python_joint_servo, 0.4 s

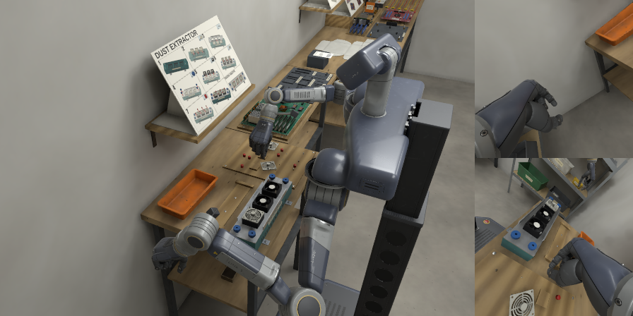R joints 62 78 -89 97 109 -72 -59, 425 -178 113, 0 0 -100, 0 100 0, 0, tips 15 40 124, 16 53 125, 6 44 73, -10 41 65, -21 39 59. L joints 93 59 -61 101 65 -84 -7, 418 465 153, -1 0 -100, -100 1 1, 11, tips 15 -29 125, 15 -65 126, 7 -44 74, -10 -40 66, -21 -39 60. Torso joints 553. Base. Camera -69 1030 1064, 36 -72 -59, -90 -45 -1
right.servo_j([1.074, 1.366, -1.547, 1.687, 1.910, -1.259, -1.036])
right.gripper.move(0.000)
right.move_thumb(0.015, 0.040, 0.124)
right.move_index(0.016, 0.053, 0.125)
right.move_middle(0.006, 0.044, 0.073)
right.move_ring(-0.010, 0.041, 0.065)
right.move_little(-0.021, 0.039, 0.059)
left.servo_j([1.621, 1.030, -1.070, 1.765, 1.141, -1.462, -0.131])
left.gripper.move(0.011)
left.move_thumb(0.015, -0.029, 0.125)
left.move_index(0.015, -0.065, 0.126)
left.move_middle(0.007, -0.044, 0.074)
left.move_ring(-0.010, -0.040, 0.066)
left.move_little(-0.021, -0.039, 0.060)
torso.move(0.553)
base.move(0.000, 0.000, 0.000)

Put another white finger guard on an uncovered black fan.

right.servo_j([1.139, 1.312, -1.581, 1.566, 1.924, -1.326, -1.261])
right.gripper.move(0.023)
right.move_thumb(0.015, 0.021, 0.125)
right.move_index(0.015, 0.073, 0.126)
right.move_middle(0.006, 0.044, 0.074)
right.move_ring(-0.010, 0.041, 0.066)
right.move_little(-0.022, 0.039, 0.060)
left.gripper.move(0.010)
left.move_thumb(0.016, -0.029, 0.124)
